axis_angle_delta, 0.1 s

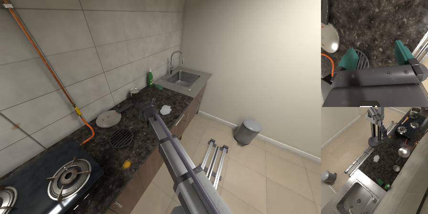R 436 631 1073, 32 40 -86, 47 -85 -22, 94. Base. Camera 24 219 1651, 63 44 -64, 57 -82 0

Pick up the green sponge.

position: 6.0 0.9 1.2; rotation: 0.20 -0.87 0.44 9.0
